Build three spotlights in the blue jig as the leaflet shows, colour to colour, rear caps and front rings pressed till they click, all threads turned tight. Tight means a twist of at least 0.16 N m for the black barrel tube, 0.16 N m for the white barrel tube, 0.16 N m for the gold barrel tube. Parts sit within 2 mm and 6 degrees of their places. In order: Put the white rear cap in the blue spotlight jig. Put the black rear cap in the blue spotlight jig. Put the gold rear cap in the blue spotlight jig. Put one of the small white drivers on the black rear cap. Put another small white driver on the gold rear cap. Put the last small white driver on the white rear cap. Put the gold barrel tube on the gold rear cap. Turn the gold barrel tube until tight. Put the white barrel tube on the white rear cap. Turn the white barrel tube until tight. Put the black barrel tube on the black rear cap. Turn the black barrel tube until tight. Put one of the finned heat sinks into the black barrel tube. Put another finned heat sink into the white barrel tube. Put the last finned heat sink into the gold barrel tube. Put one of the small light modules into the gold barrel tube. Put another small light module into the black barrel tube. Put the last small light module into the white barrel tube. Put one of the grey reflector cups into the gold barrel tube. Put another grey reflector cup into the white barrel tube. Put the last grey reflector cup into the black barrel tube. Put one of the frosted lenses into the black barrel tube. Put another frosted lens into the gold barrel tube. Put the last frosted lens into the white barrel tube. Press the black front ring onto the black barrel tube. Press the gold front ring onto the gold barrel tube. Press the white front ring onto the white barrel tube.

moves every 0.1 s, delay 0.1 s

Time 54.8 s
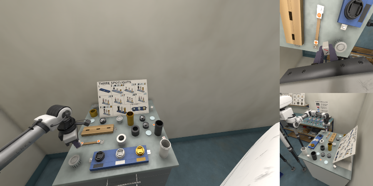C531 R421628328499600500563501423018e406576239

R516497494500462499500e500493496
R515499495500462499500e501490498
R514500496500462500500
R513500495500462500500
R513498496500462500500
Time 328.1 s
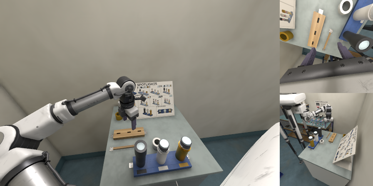C531 R489605343501600499563499423072e418563288

R478520542501505500500e503513511
R478521543501504500500
R477521543501504501500
R478521543501505501500
R478521542500505500500e510510517
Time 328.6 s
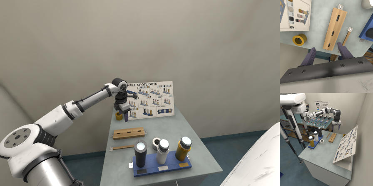C531 R476617368500600500556500417072e422572297

R478521542500504500500
R478520542501503501500
R479520541501503501500
R482519536501503500500e514508517
R485519529
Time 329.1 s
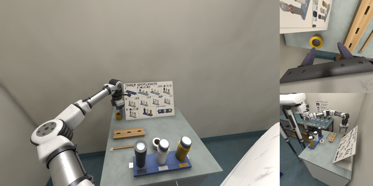C531 R464628390501600499550499414072e429578308

R489518520501501501500
R494517513501501501500
R498510506
R499503502
hold
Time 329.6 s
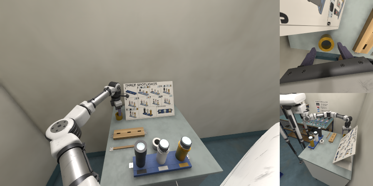C531 R461634396500600500549500413072e432581311

hold
R500510500
R500519500
R500523500
R500521500e499509500
R501515500e500504501
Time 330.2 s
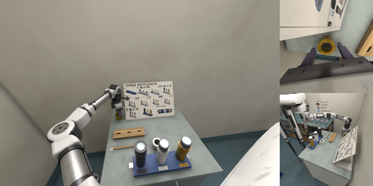C531 R461641396500600500549500413072e432585311

R501509500
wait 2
R500500500
hold
R500500500500500500460
R500500500500500500460
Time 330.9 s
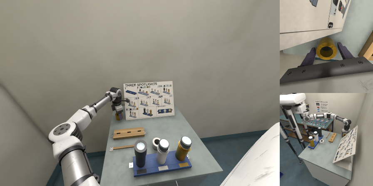C531 R462645396500600500549500413072e432586311

R500500500500500500460
R500500500500500500460
R500500500500500500490
R500500500500500500490
R500500500500500500490
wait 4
R500488500
R500474500
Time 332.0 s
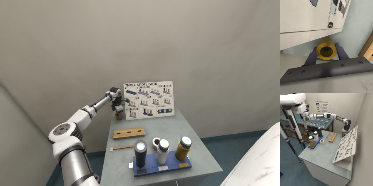C531 R462645396500600500549500413056e432586311

R500463500
R502457499e502477500
R509454493e501474498
R516455487e499476495
R524462481e498481494
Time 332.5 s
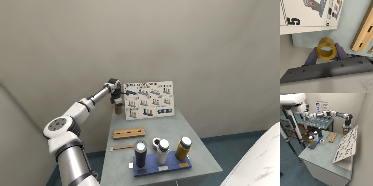C531 R463626395500600500549500413056e432576310

R532469476e497485493
R536476472e498488495
R538480470e499489496
R540484469e500490497
R540486469e502491499
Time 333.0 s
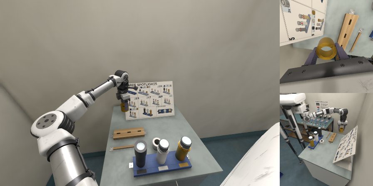C531 R480609382499600501549501413056e431568307

R541488469e503491500
R542491468e505493503
R542492468e507493505
R542493468e509492506
R542493468e512490508
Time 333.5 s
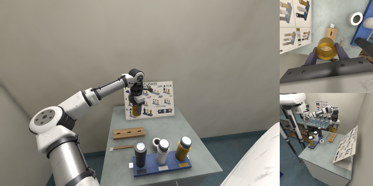C531 R502603364499600501549501413056e433563308

R542493468e514490509
R542493468e516489510
R542493468e518489511
R541493468e521488512
R541493468e524487512
